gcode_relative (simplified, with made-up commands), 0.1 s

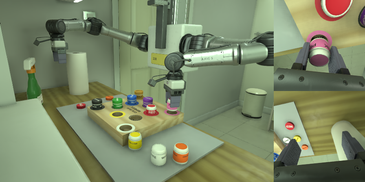R 642 -224 238, 0 0 -100, 1 -100 0, 94. L 337 336 99, 0 0 -100, -42 -91 0, 43. Base. Camera 878 828 366, -56 -78 -29, -81 58 1

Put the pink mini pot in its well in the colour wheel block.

T2 G91 G1 X0.0 Y-0.1 Z-4.0 A0.0 B0.0 C0.0 S37.0
